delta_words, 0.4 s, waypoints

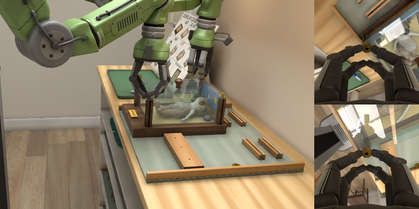R -1 317 956, -1 100 -6, 99 0 -17, 15, tips 18 -15 146, 18 16 147, -18 6 143, -18 -8 143. L 155 316 1191, -5 100 2, -41 0 -91, 15, tips 18 16 146, 18 -15 146, -18 -6 144, -18 7 144. Base. Camera 455, 2 34 94, 100 -7 0

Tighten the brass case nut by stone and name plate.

R up 2 cw 1 open 4t500499500i500503500m500502501r500498501 L up 2 cw 1 open 3t500501500i500499500m500498500r500502500 B500500500
